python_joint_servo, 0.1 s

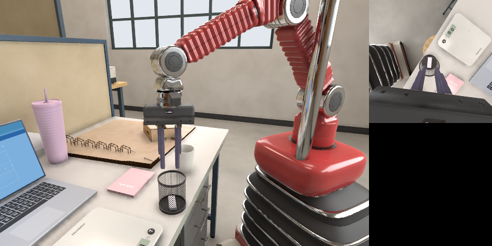R joints -92 35 81 3 62 -69, -17 647 904, -5 3 -100, 35 94 1, 29. Camera -536 839 1207, 86 -39 -32, -42 -91 -1
arm.servo_j([-1.610, 0.617, 1.418, 0.051, 1.080, -1.199])
arm.gripper.move(0.029)

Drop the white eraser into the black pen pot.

arm.servo_j([-1.603, 0.596, 1.343, 0.049, 1.176, -1.200])
arm.gripper.move(0.069)
